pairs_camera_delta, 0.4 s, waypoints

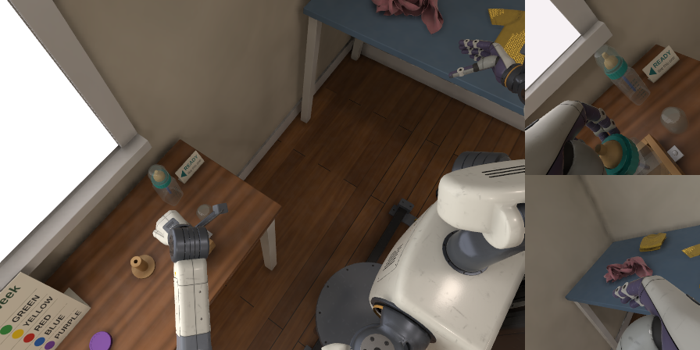R 531 -314 1012, -77 -11 63, 43 -82 37, 96, tips 15 -12 123, 21 106 124, 4 106 125, -13 107 122, -28 104 102. L -203 152 972, 5 44 90, 72 61 -34, 46, tips 16 -15 125, 24 -76 125, 6 -76 125, -10 -42 56, -22 -42 51. Base. Camera 1083, -5 -44 -90

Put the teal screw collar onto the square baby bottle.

R: position x=+0 y=+0 z=+0 rotation rx=+0.0 ry=+0.1 rz=+0.0 | L: position x=+1 y=+1 z=+2 rotation rx=+2.6 ry=+20.3 rz=+40.9 grip=-14 thumb thumb_x=+0 thumb_y=-18 thumb_z=-3 index index_x=-1 index_y=+8 index_z=-1 middle middle_x=+0 middle_y=+10 middle_z=-2 ring ring_x=+0 ring_y=+1 ring_z=+1 little little_x=+0 little_y=+0 little_z=+0 | base forward=+0 left=+0 turn_left=+0.0
